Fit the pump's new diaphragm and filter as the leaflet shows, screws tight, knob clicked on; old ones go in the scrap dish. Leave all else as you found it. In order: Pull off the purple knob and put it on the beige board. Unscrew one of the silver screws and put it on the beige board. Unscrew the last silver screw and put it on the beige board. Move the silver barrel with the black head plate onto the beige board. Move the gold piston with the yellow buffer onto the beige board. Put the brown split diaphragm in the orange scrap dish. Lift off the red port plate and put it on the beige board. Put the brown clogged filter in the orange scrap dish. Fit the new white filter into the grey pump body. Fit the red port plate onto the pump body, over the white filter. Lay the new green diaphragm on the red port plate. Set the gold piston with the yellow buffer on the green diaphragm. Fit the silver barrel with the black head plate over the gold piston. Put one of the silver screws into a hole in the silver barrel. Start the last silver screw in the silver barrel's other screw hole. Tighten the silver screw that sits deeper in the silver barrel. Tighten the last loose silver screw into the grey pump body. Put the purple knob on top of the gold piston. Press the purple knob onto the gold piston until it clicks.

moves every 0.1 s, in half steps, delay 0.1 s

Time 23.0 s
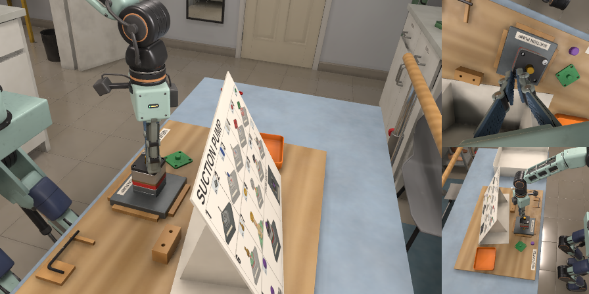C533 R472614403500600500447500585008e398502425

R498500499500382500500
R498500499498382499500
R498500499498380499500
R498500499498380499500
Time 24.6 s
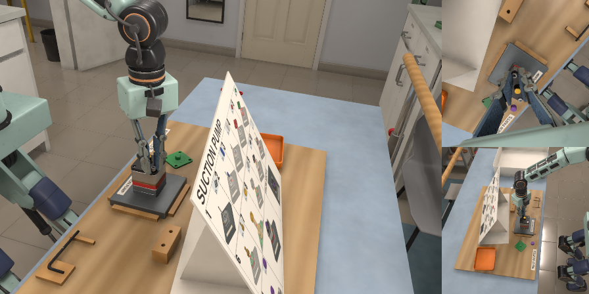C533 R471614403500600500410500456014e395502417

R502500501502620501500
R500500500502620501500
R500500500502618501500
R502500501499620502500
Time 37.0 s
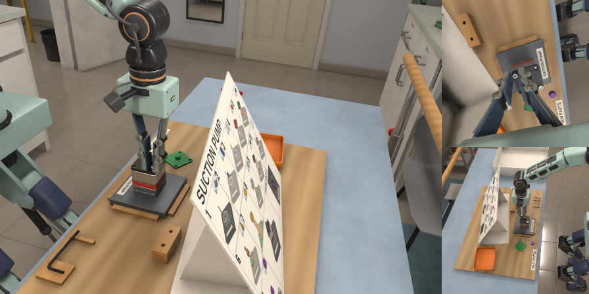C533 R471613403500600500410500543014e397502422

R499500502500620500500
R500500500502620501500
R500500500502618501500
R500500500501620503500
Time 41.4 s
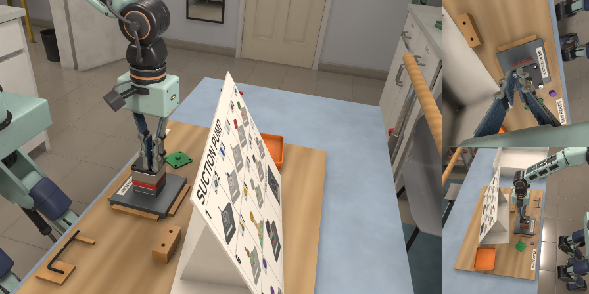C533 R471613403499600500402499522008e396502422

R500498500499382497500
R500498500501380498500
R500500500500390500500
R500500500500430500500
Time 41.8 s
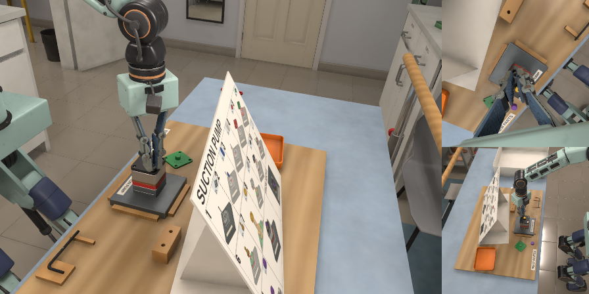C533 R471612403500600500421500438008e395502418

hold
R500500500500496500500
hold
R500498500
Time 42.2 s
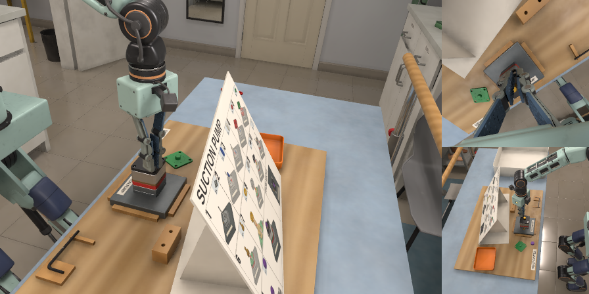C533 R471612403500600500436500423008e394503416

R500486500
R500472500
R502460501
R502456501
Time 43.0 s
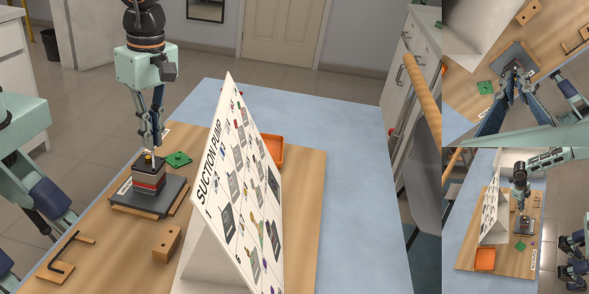C533 R472598402500600500433500426008e390500419

R517502441502582501500
R520528429502594501500
R523544418500590500500
R522548416500576500500
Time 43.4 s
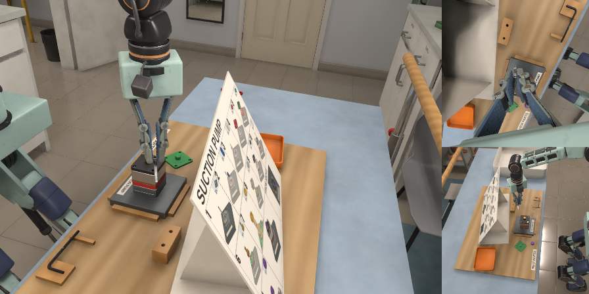C533 R475600389499600501402500480008e395503416

R523548414498550499500
R522546416498524499500
R518536432
R510524454
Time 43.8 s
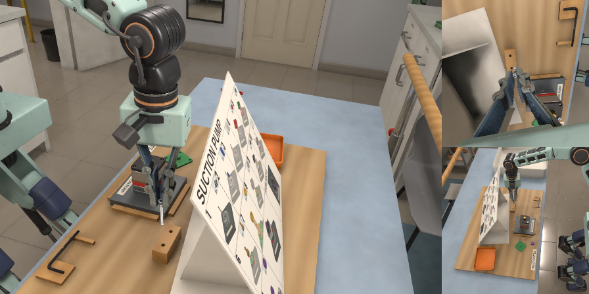C533 R480610371499600501401499511008e404512407

R506510477
R502502494
hold
hold
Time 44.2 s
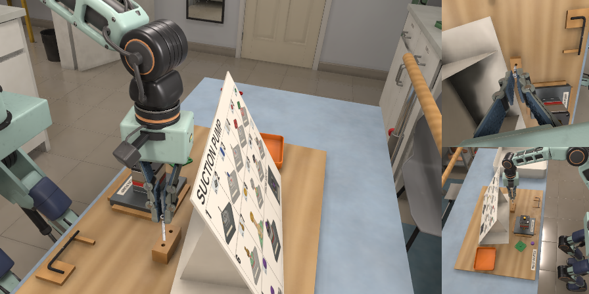C533 R481612366500600500401500511008e406515403

R497508501
R496518499
R497522501
R499524502
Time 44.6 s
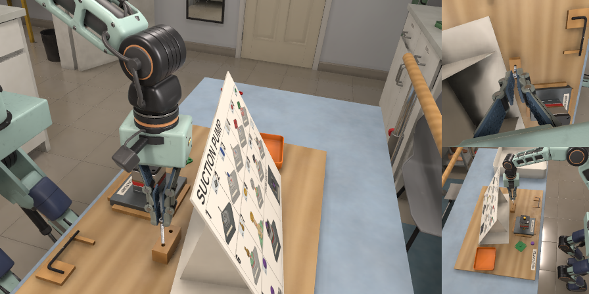C533 R481615366500600500401500511008e406515403

R500528500
R500532500
R500528500
R500524500
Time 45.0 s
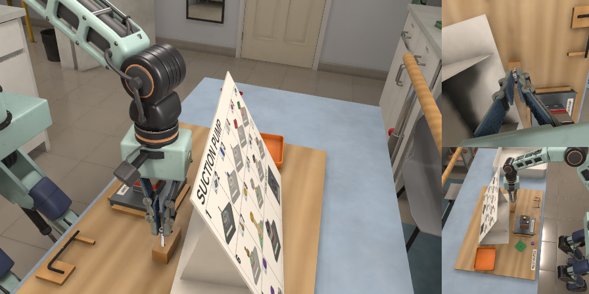C533 R480621366500600500401500511008e408517402

R500514500
hold
hold
hold
R500502500500500500510
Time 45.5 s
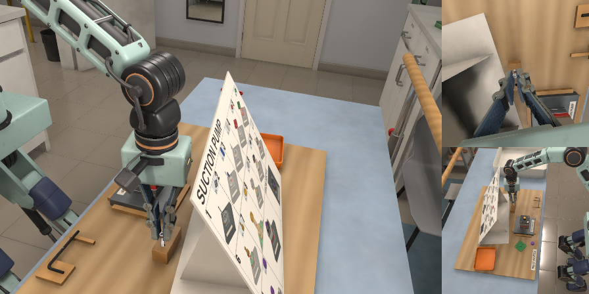C533 R481623366500600500401500511008e408518401

R500502500500500500506
hold
hold
R500500500
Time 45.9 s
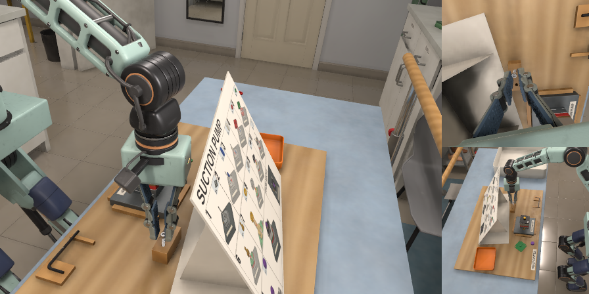C533 R481623366500600500401500511014e408517401

R499484502
R497466508500504500500
R490460532500522500500
R483468556500546500500
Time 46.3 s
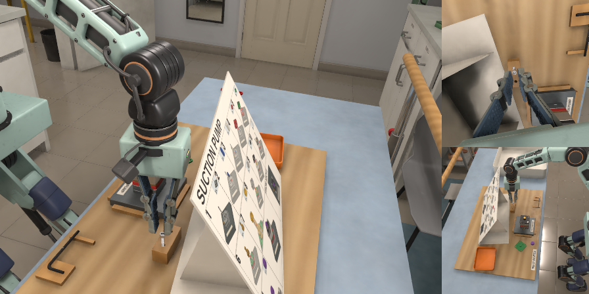C533 R480619368500600500401500514014e407516402

R483478556501574503500
R485486543501598503500
R488488535502608501500
R487486537502608501500
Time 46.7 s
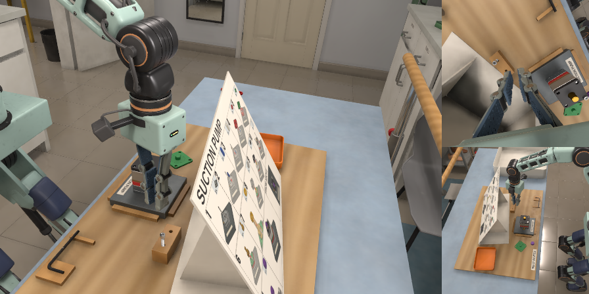C533 R476614379500600500427500568014e404509412

R488486538502608501500
R488488538502610501500
R488488535502610501500
R487488537502610501500
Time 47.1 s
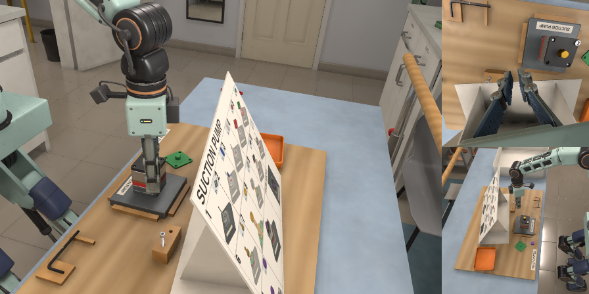C533 R474611387500600500500500600014e402505421

R488486538502608501500
R488486538502608501500
R487490537503610502500
R488492535503610502500
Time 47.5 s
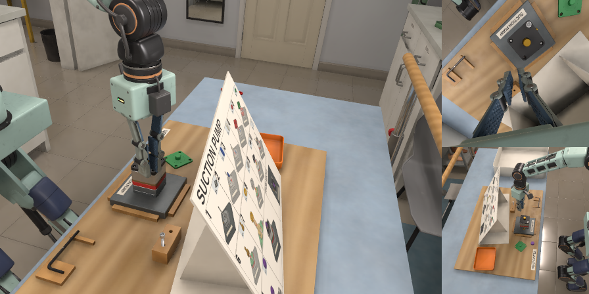C533 R471608395501600500573500568014e399502429

R489494536501610503500
R488498538501608503500
R488500538502608501500
R487502537502608501500
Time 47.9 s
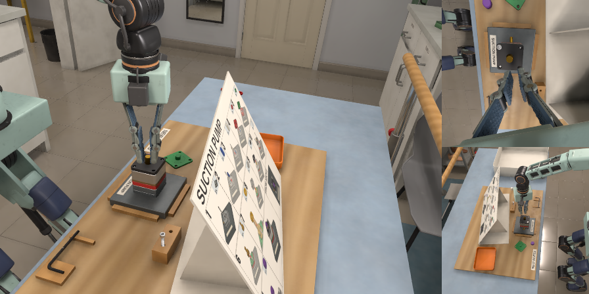C533 R468607403500600500600500493014e397500435

R488500535500610500500
R488500535500608500500
R488500538502608501500
R489500536502602501500
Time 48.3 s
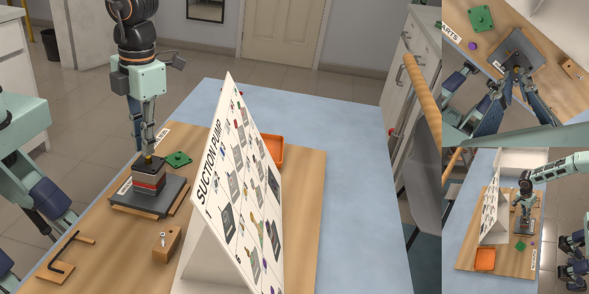C533 R466607411501600500563499423014e393498440

R491500528501582503500
R493500517501558503500
R496502509500530500500
hold
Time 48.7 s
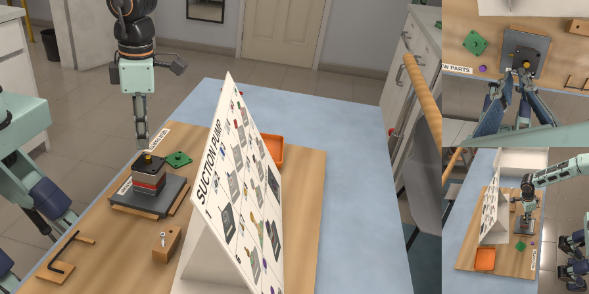C533 R464608417500600500514500401014e391497443

hold
hold
R503514499
R503528499
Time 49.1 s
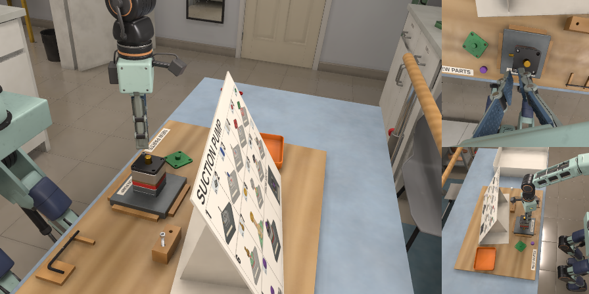C533 R464608417501600500513500401014e390497443

R500532500
R500526500
R500514500500502500500
hold
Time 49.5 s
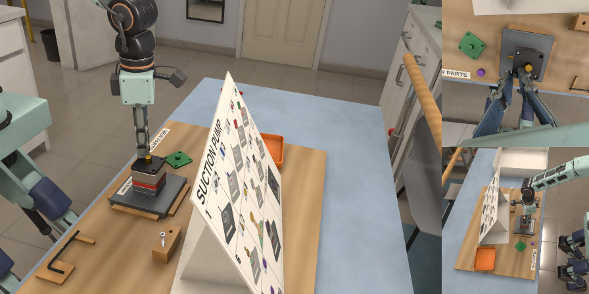C533 R464614417500600500513500401014e394498444

R500500500500500500500
hold
R500500500500500500486
hold
hold
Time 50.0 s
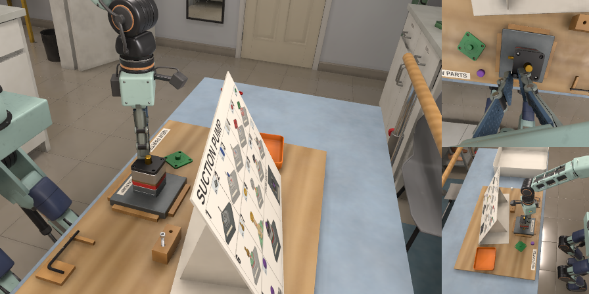C533 R464614417500600500512500401013e394498444

hold
hold
hold
R499498497500498500500
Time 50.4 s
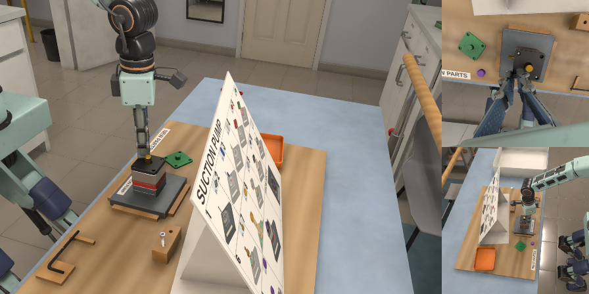C533 R464614417500600500512500401009e394498444

R499498497500486500500
R499498497500466500500
R499498497500434500500
R499498497498404499500
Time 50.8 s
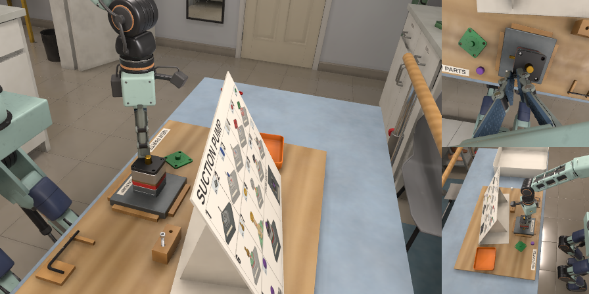C533 R464614417500600500524500403009e394498443

R499498497498390499500
R499498497498388499500
R499498497500388500500
R499500497500390500500
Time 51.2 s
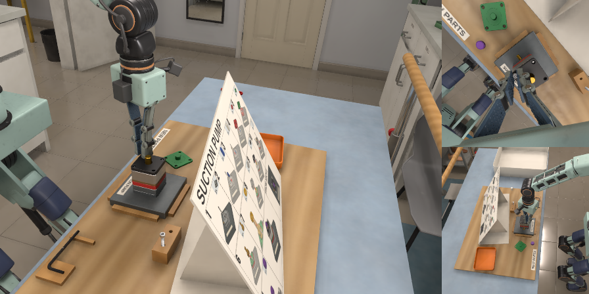C533 R464614417500600500585500447009e393498441

R499500497499388497500
R499500497499388497500
R501500498498388499500
R501500498498388499500
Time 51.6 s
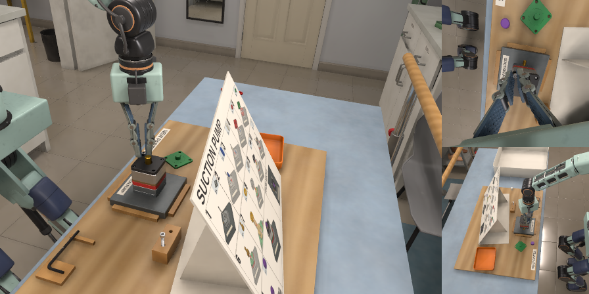C533 R464614417501600501597499526009e392498438

R501500498498388499500
R501500498498386499500
R501500498498388499500
R501500498498388499500
